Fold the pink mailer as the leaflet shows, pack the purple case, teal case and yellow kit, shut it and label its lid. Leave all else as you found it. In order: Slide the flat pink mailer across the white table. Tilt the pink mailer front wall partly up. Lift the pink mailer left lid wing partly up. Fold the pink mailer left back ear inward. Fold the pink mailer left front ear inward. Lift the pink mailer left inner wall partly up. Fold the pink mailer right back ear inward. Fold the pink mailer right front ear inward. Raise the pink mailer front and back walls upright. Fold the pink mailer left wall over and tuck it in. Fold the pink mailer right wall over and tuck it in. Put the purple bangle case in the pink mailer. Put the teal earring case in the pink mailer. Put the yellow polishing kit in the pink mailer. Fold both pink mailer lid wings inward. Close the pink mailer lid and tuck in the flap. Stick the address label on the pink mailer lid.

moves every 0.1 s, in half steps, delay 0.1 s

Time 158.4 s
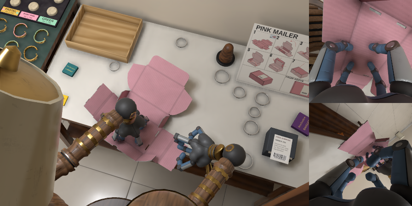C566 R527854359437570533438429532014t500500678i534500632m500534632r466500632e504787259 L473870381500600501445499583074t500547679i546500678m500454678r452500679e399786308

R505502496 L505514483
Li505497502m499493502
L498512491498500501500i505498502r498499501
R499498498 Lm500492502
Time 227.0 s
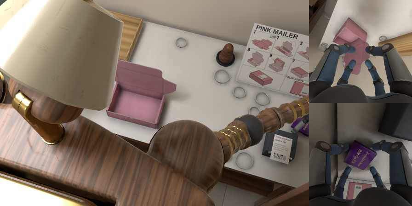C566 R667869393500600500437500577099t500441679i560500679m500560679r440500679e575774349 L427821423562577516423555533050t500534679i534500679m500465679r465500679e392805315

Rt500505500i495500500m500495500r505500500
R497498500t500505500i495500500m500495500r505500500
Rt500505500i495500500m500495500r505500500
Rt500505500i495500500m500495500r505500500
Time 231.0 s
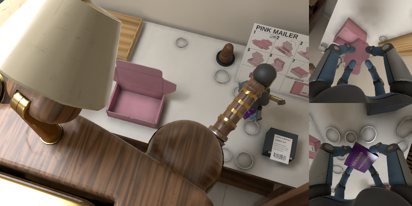C566 R593844404501600500408501460080t500451679i550500678m500550679r450500678e530802325 L427821423562577516423555533050t500534679i534500679m500465679r465500679e392805315

R483496501
R499500498
R502500499500500503500
hold
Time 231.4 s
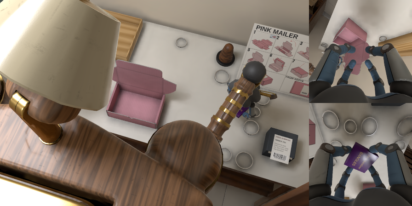C566 R589844404501600500411500454080t500451679i550500678m500550679r450500678e529803324 L427821423562577516423555533050t500534679i534500679m500465679r465500679e392805316

hold
B492502500
Rm500488497 B478506500
B463509500
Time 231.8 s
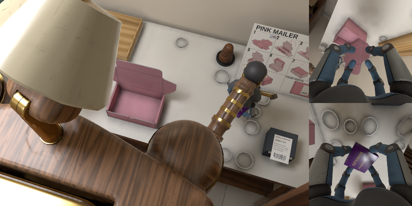C566 R588844403500600499411499454080t500451679i550500678m500550679r450500678e527803321 L426821422562577515423555532050t500534679i534500679m500465679r465500679e390805312

R493490488 B453512500
B446513500
R498496497502500499500 B445514499
B450512499
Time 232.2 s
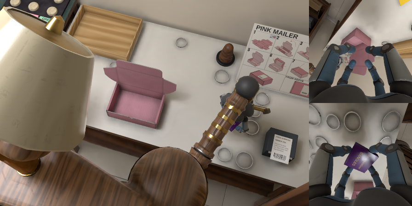C566 R576843383500600500411500454080t500451679i550500678m500550679r450500678e515803301 L414821401562577516423555533050t500534679i534500679m500465679r465500679e378805292

B460510500
R503504508 B473507500
B488503500
hold
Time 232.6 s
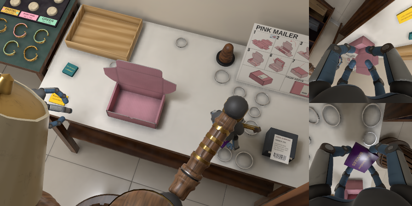C566 R568843369500600500411501454080t500451679i550500678m500550679r450500678e508803290 L405821388562577516423555533050t500534679i534500679m500465679r465500679e371805281

hold
hold
hold
hold
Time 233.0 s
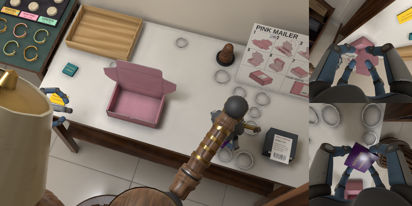C566 R569844371500600500411500454080t500451679i550500678m500550679r450500678e509803290 L407821390562577515423555533050t500534679i534500679m500465679r465500679e372805282

hold
hold
hold
Ri489501497r511499497
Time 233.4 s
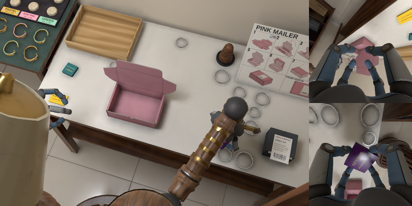C566 R568843369500600500411500454080t500451679i550500678m500550679r450500678e508803290 L406821388562577516423555533050t500534679i534500679m500465679r465500679e372805281

R497498500
R466494499500512500500
R426490500502528499500
R404492501502538499500
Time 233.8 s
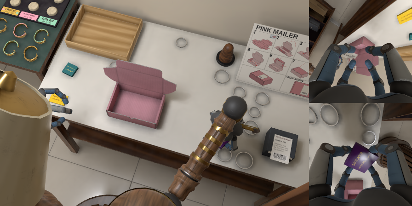C566 R564843370500600500408500460080t500451679i550500678m500550679r450499678e505804287 L406821389562577516423555533050t500534679i534500679m500465679r465500679e372805281

R398498503503540500500
R398498509509536498500
R396496513515532493500
R398496516516532495500
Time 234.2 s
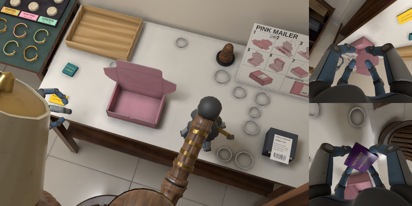C566 R539842372505600506401505490080t500451679i550500678m500550679r450499678e499806276 L406821389562577516423555533050t500534679i534500679m500465679r465500679e372805281

R403496522517532499500
R412496531512534503500
R418500539509536508500i489499497r511501497
R426500545504536512500
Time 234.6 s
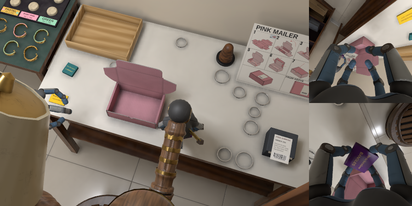C566 R521842378507599514401505514080t500451679i550500678m500550679r450499678e496806273 L406821389562577516423555533050t500534679i534500679m500465679r465500679e372805281

R430502547500538516500
R430502547497542515500
R430502547494544515500
R424502549493544513500
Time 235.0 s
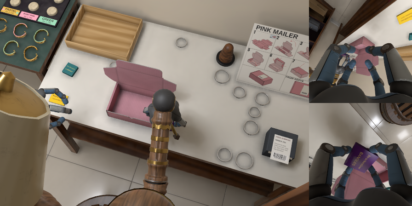C566 R505843389501599512410496543080t500451679i550500678m500550679r450500678e495805284 L406821389562577516423555533050t500534679i534500679m500465679r465500679e372805281

R421502552490546510500
R419502556491548507500
R417504560492548503500
R425522564493546501500
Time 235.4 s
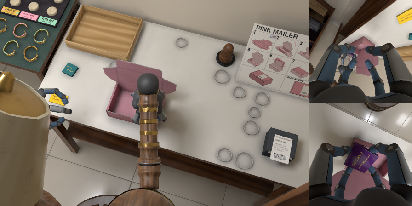C566 R485844403498600504435496576080t500451679i550500678m500550679r450500678e493801299 L406821389562577516423555533050t500534679i534500679m500465679r465500679e372805281

R440538562493542498500
R466530542496526498500
R491510515500510500500
R502500499
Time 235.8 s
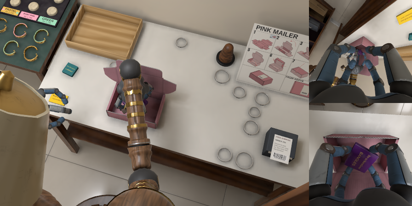C566 R476850412500600499452501588080t500451679i550500678m500550679r450500678e489796310 L406821389562577516423555533050t500534679i534500679m500465679r465500679e372805281

hold
hold
hold
R503500498
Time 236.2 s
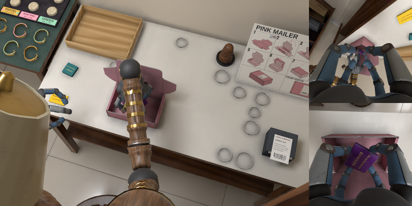C566 R476850412500600500452500588080t500451679i550500678m500550679r450500678e489797310 L406821389562577516423555533050t500534679i534500679m500465679r465500679e372805281

R506500498
hold
hold
hold
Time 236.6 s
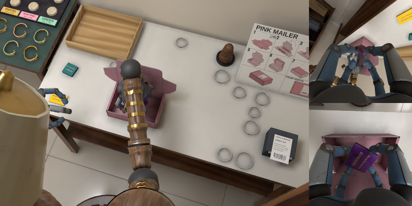C566 R477851412500600500452500588080t500451679i550500678m500550679r450500678e490797309 L406821389562577516423555533050t500534679i534500679m500465679r465500679e372805281

R502530503
R503560508
R504570505
R504564502
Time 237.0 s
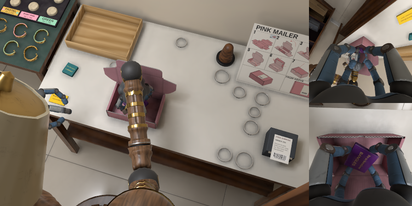C566 R477861413500600499452500588080t500451679i550500678m500550679r450500678e490796310 L406821389562577516423555533050t500534679i534500679m500465679r465500679e372805281

R502550499
R500532497
R500516497
hold
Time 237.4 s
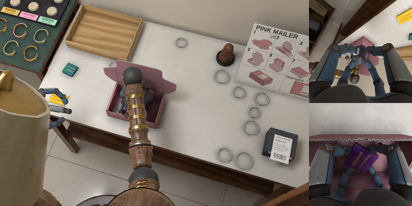C566 R477869414500600500452500588080t500451679i550500678m500550679r450500678e490796310 L406821389562577516423555533050t500534679i534500679m500465679r465500679e372805281

hold
hold
hold
R503496498t500504499i495500499m500494499r505500499 L496510537507502512500t500506500i506500500m500495500r495500500
Rt500501500i499500500m500499500r501500500 L491520576513504526500t500511500i512500500m500489500r489500500
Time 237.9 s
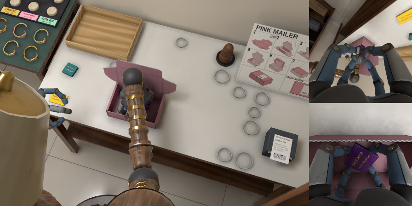C566 R477869413500600500452500588080t500451679i550500678m500550679r450500678e490797310 L405821390561577516423554533050t500534679i534500679m500465679r465500679e372806284

R502498499t500499500i501500500m500501500r499500500 L493528595513506530500t500516500i516500500m500484500r484500500
R500494500t500498500i502500500m500502500r498500500 L491534596512504531500i513500500
R499464496t500498500i502500500m500502500r498500500 L490536597508504529500
R499434493t500497500i503500500m500502500r497500500 L488536595502504529500
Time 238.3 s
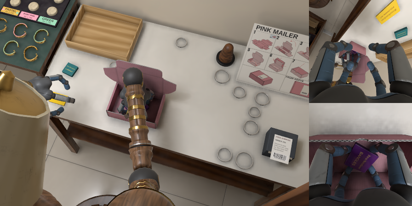C566 R477866413500600500452500588084t500449679i552500679m500553679r447500679e490797309 L402830413542588520414532541082t500551679i551500679m500449679r449500679e376807302

R499420493t500495500i504500500m500504500r496500500 L488536595494504528500t500501500
R502422493500496500500r497500500 L490536597488504527500
R513442487504480502500 L489536600487504528500
R526462482508464504500 L489536600487504528500
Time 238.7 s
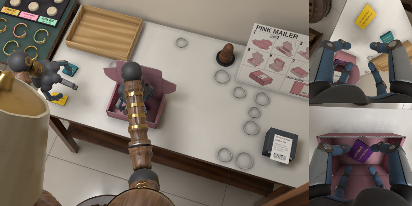C566 R478851412499600502446498584093t500444679i556500679m500556679r444500679e490797308 L399839435525596511411518542084t500552679i552500679m500448679r448500679e384803327

R534472476509454505500i501500500 L491534599488504527500
R533474474512452506500 L491534596491506527500
R531474475512454506500 L490538594493506526500
R531474478512454506500 L490540584494506525500
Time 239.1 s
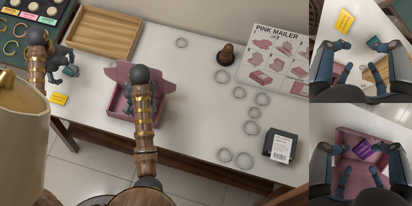C566 R485845407493599510421489560093t500444679i556500679m500556679r444500679e494801299 L396848456507600501411506545084t500552679i552500679m500448679r448500679e389793351

R532474480511454504500 L491524550498502517500
R533474477511454504500 L497506515
R531472475511454507500
R533472477511454507500 L502496496
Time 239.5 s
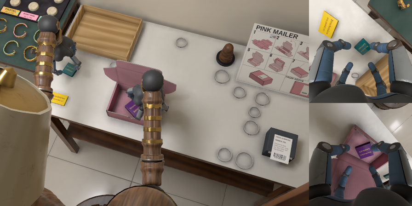C566 R491840404486598514407482532093t500444679i556500679m500556679r444500679e497803293 L394852463500600499411501546084t500552679i552500679m500448679r448500679e390789358

R538472478512454506500
R546470477515460509500
R563466476518476516500
R580460476521496524500
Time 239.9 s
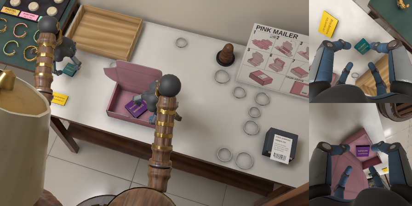C566 R499834399475595519403474499093t500444679i556500679m500557679r444500679e500804289 L395852463500600500411500546084t500552679i552500679m500448679r448500679e390789358

R587460478519516528500
R585464482516528530500
R583468483516534530500
R576470484517532528500
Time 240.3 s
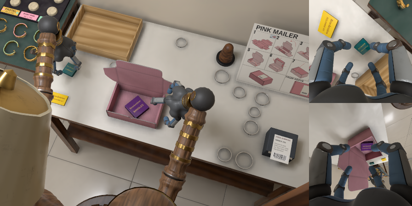C566 R517825396459584536411454506093t500444679i556500679m500557679r444500679e503805283 L395851463500600500411500546084t500552679i552500679m500448679r448500679e390789358

R547480489511520517500
hold
R500500500
R497500500500500500500
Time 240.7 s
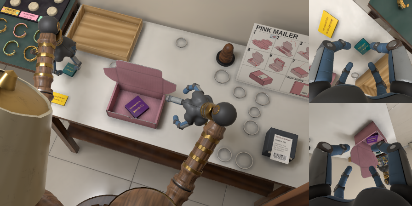C566 R526822395456577546418445513093t500443679i556500679m500557679r444500679e503805280 L395851463500600500411500546084t500552679i552500679m500448679r448500679e390789358

hold
hold
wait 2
R498498497 L500498497
hold
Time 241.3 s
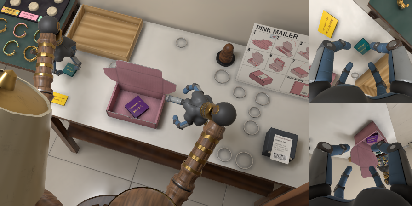C566 R525822395456577547418445513093t500443679i556500679m500557679r444500679e503805280 L395851463500600500411500546084t500552679i552500679m500448679r448500679e390789358

hold
hold
L498530504t500495500i495500500m500505500r505500500
L497564512500502500500
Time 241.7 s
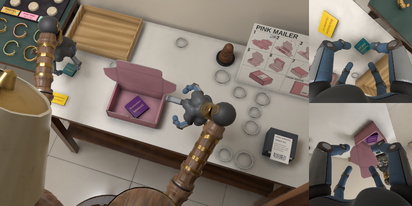C566 R525822394456577547418445513093t500443679i556500679m500557679r444500679e503805280 L395856463500600500411500546080t500550679i550500679m500450679r450500679e390789359

L497572512t500495500i495500500m500505500r505500500
L496560508t500495500i495500500m500505500r505500500
L496544501t500495500i495500500m500505500r505500500
L499528498t500495500i495500500m500505500r505500500
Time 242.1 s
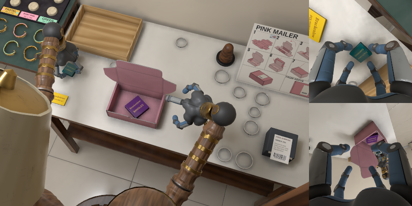C566 R525822395456577546418445513093t500443679i556500679m500557679r444500679e503805280 L394868465500600499412500547069t500544679i545500679m500455679r455500679e389787361

L500512497t500495500i495500500m500505500r505500500
L500502497t500495500i495500500m500505500r505500500
Lt500495500i495500500m500505500r505500500
Lt500495500i495500500m500506500r505500500
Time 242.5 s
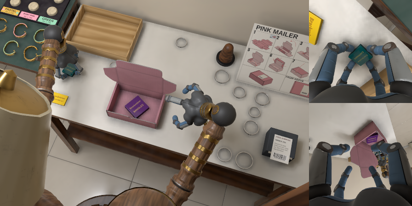C566 R525822395456577546418445513093t500443679i556500679m500557679r444500679e503805280 L394870465500600500412500547057t500538679i539500679m500461679r461500679e389787361

Lt500495500i495500500m500506500r505500500
Lt500500499i499500500m500501500r501500500
Lt500497498i495500498m500506497r505500498
L500500497t500493497i491500496m500510495r510500496
Lt500490497i488500495m500513495r513500495
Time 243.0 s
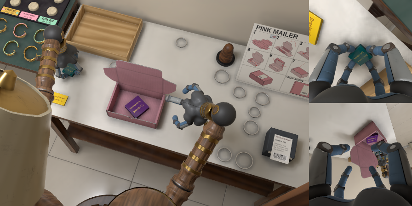C566 R525822395456577546418445513093t500443679i556500679m500557679r444500679e503805280 L394870465500600500412500547054t500537679i536500679m500463679r463500679e389787361

Lm500512495
Lr512500495
hold
L500496497
L500490497
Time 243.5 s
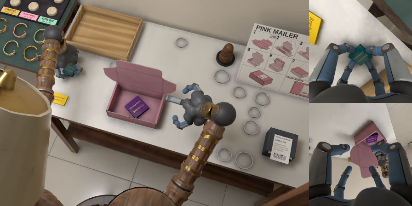C566 R525822395456577546418445513093t500443679i556500679m500557679r444500679e503805280 L394870465500600500412500547052t500536679i536500679m500463679r464500679e389787361

L500478497
L504448489500498500500
L514420476502494499500
L529422452503490500500
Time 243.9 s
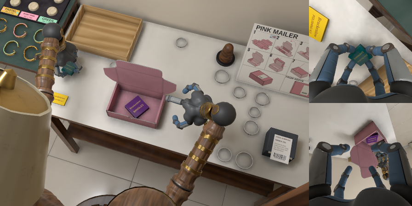C566 R525822395456577546418445513093t500443679i556500679m500557679r444500679e503805280 L397857462500600501410500544052t500536679i536500679m500464679r464500679e390790357

L541440430503488500500
L547454417502486499500
L550460415500484500500
L550462415500484500500
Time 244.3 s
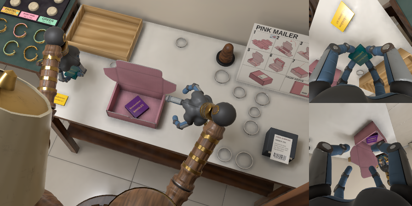C566 R525822394456577546418444513093t500443679i556500679m500557679r444500679e503805280 L407847444500600504406498534052t500536679i536500679m500464679r464500679e391797342

L551462416502484499500
L553466415502480499500
L556472416502476499500
L560478418502474499500
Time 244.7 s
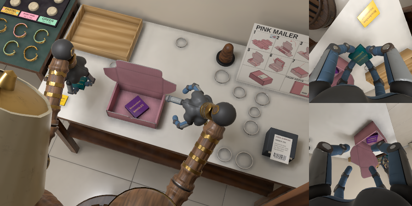C566 R525822395456577546418444513093t500443679i556500679m500557679r444500679e503805280 L417841428499600506402498521052t500536679i536500679m500464679r464500679e390802328

L564482419502470496500
L570488425502466496500
L579494436499464496500
L591504454498466497500
